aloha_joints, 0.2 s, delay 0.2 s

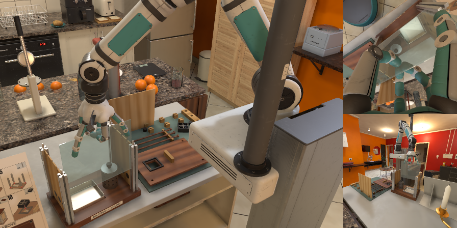R joints -56 27 109 -6 41 54, 363 423 335, 9 0 -100, 99 11 9, 2, tips 0 -9 133, 90 -29 145, 6 7 133, -6 7 133, -89 -29 145. Torso joints 985. Base. Camera -428 679 935, 70 -47 -53, -53 -84 5
[-0.980, 0.467, 1.903, -0.103, 0.721, 0.951, 0.01, 0.000, -0.009, 0.133, 0.090, -0.029, 0.145, 0.006, 0.007, 0.133, -0.006, 0.007, 0.133, -0.089, -0.029, 0.145, 0.985, 0.000, 0.000, 0.000]

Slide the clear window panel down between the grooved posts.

[-0.980, 0.586, 1.909, -0.121, 0.593, 0.972, 0.00, 0.000, -0.002, 0.128, 0.089, -0.029, 0.145, 0.002, -0.003, 0.125, -0.001, 0.001, 0.126, -0.089, -0.029, 0.145, 0.985, 0.000, 0.000, 0.000]
